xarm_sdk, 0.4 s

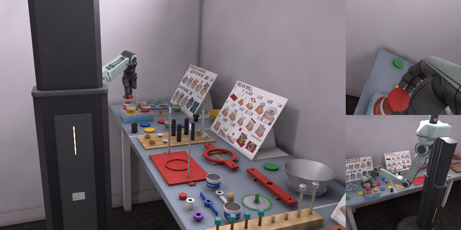R 529 -330 140, 0 0 -100, 96 -29 0, 53, tips 19 20 149, 31 91 150, 8 91 150, -13 50 72. Base. Camera -1373 18 600, 91 -30 -29, -31 -95 2
arm.set_servo_cartesian([529.0, -330.2, 140.5, 179.8, 0.0, 73.0])
arm.set_gripper_position(388)
arm.move_thumb(19.5, 19.7, 148.8)
arm.move_index(30.9, 91.3, 149.8)
arm.move_middle(8.2, 91.5, 149.9)
arm.move_ring(-13.4, 50.0, 71.6)
base.move(0.0, 0.0, 0.0)

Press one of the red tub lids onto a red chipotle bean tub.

arm.set_servo_cartesian([528.1, -329.4, 113.1, 179.8, 0.0, 73.0])
arm.set_gripper_position(278)
arm.move_thumb(20.4, 24.8, 148.4)
arm.move_index(31.0, 89.6, 149.7)
arm.move_middle(8.2, 88.8, 149.5)
